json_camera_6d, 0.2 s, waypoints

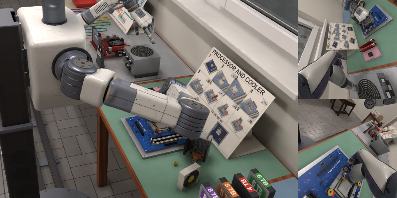R 2 77 1592, -8 83 56, -61 -48 63, 11, tips 15 28 124, 15 66 125, 7 42 71, -10 41 64, -21 39 58. L -18 -287 1784, 17 66 73, -68 -46 57, 65, tips 15 7 124, 15 -101 125, 6 -44 74, -10 -40 66, -21 -39 60. Camera 1008, 8 -82 -56
{"right": {"position": [0.002, 0.077, 1.592], "rotation": [-0.786, 0.293, -0.544, -0.613, -0.480, 0.628], "gripper": 0.011, "thumb": [0.015, 0.028, 0.124], "index": [0.015, 0.066, 0.125], "middle": [0.007, 0.042, 0.071], "ring": [-0.010, 0.041, 0.064], "little": [-0.021, 0.039, 0.058]}, "left": {"position": [-0.018, -0.287, 1.784], "rotation": [-0.711, 0.595, -0.374, -0.683, -0.458, 0.569], "gripper": 0.065, "thumb": [0.015, 0.007, 0.124], "index": [0.015, -0.101, 0.125], "middle": [0.006, -0.044, 0.074], "ring": [-0.010, -0.040, 0.066], "little": [-0.021, -0.039, 0.060]}}

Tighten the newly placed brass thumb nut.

{"right": {"position": [0.002, 0.077, 1.593], "rotation": [-0.089, 0.548, -0.832, -0.993, -0.117, 0.030], "gripper": 0.012, "thumb": [0.015, 0.028, 0.124], "index": [0.015, 0.067, 0.125], "middle": [0.006, 0.042, 0.073], "ring": [-0.010, 0.041, 0.065], "little": [-0.021, 0.039, 0.059]}, "left": {"position": [-0.018, -0.287, 1.784], "rotation": [-0.711, 0.596, -0.372, -0.682, -0.459, 0.569], "gripper": 0.064, "thumb": [0.015, 0.007, 0.124], "index": [0.015, -0.101, 0.125], "middle": [0.006, -0.044, 0.074], "ring": [-0.010, -0.040, 0.066], "little": [-0.021, -0.039, 0.060]}}
